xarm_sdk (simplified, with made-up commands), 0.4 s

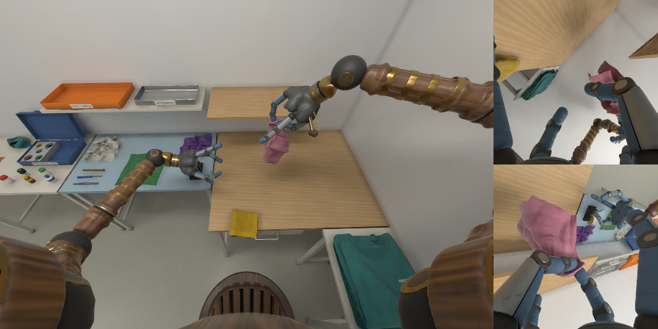R 670 -112 1278, 29 54 -79, 38 70 61, 1, tips 0 -11 174, 115 0 177, -3 10 174, -115 0 177. L 641 135 1030, 3 -97 -26, 100 3 0, 49, tips 0 34 179, 146 0 157, 0 -35 179, -146 0 157. Base. Head 0 52. Camera 112 0 1730, 61 0 -79, 0 -100 0
right.set_servo_cartesian([670.0, -112.3, 1277.5, 142.4, 0.0, 151.5])
right.set_gripper_position(6)
right.move_thumb(0.0, -10.6, 173.6)
right.move_index(115.0, 0.0, 176.8)
right.move_middle(-2.6, 10.3, 173.8)
right.move_ring(-115.4, 0.0, 177.0)
left.set_servo_cartesian([640.9, 135.1, 1029.6, -178.9, 74.9, 92.8])
left.set_gripper_position(214)
left.move_thumb(0.0, 34.2, 179.1)
left.move_index(145.7, -0.2, 157.4)
left.move_middle(-0.1, -34.7, 179.2)
left.move_ring(-146.3, 0.0, 157.3)
base.move(0.0, 0.0, 0.0)
head.move(0.0, 52.1)

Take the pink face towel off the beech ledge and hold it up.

right.set_servo_cartesian([670.0, -112.4, 1277.6, 142.3, 0.0, 151.5])
right.set_gripper_position(0)
right.move_thumb(0.0, 5.2, 162.8)
right.move_index(115.6, 0.0, 176.7)
right.move_middle(-0.1, -16.8, 152.6)
right.move_ring(-116.2, 0.0, 176.6)
left.set_gripper_position(215)
left.move_thumb(0.0, 33.5, 179.1)
left.move_middle(-0.1, -34.8, 179.1)
left.move_ring(-146.3, 0.0, 157.4)
base.move(0.1, 0.0, 0.0)
